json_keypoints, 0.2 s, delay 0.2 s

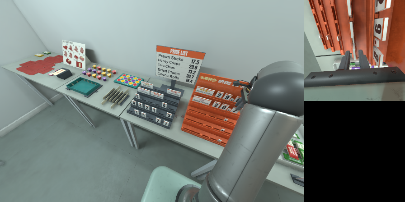R 589 -130 207, 0 0 -100, 100 0 0, 22. Base. Camera 5 183 684, 62 29 -73, 42 -91 0
{"arm": {"points": [588.3, -130.5, 327.4, 567.6, -130.2, 207.4, 609.4, -130.4, 207.5]}, "base": [0.0, 0.0, 0.000]}

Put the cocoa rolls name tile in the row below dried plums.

{"arm": {"points": [598.1, -54.2, 366.8, 577.3, -53.9, 246.8, 619.1, -54.0, 246.8]}, "base": [0.0, -0.1, 0.000]}
